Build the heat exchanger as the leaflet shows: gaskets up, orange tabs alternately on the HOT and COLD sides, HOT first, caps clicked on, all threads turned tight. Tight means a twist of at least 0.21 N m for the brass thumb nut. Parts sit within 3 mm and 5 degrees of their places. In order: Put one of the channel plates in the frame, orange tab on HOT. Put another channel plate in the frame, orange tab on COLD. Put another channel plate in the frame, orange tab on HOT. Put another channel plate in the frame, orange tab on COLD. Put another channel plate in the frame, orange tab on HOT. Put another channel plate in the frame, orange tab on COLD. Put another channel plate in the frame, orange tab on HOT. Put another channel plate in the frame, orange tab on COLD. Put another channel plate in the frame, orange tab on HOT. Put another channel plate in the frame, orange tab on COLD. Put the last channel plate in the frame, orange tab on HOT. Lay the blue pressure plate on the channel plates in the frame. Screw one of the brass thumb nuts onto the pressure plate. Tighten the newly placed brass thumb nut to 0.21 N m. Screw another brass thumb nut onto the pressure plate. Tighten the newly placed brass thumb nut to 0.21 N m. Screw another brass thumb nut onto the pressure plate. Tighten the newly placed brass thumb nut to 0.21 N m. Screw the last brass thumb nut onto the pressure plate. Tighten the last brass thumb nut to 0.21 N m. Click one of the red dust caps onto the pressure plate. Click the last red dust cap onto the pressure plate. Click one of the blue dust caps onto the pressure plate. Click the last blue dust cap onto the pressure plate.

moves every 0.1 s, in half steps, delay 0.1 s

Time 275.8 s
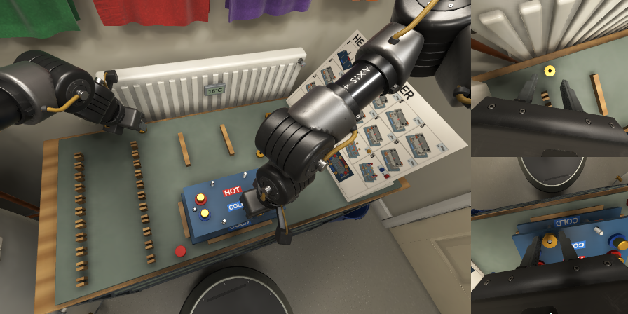C561 R532638289500600500411500455036e570537323 L444643350508592539598500480046e424553269

R501500498499382502500e490484497
R500498500499384502500
R502498501500382500500
R500500500500382500500
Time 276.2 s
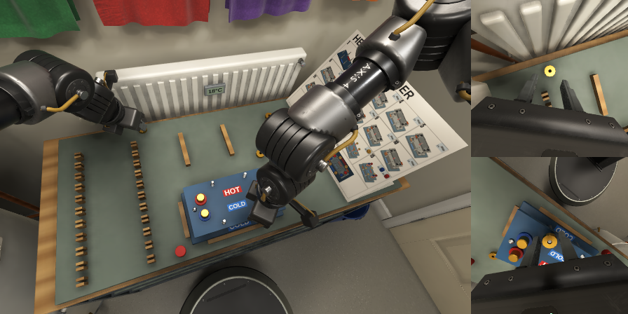C561 R532638289500600500468500405036e569534323 L444643350508592539598500480046e424553269

R501500498500382500500
R500500500500382500500e489486495
R500498500500382500500
R500498500500382500500
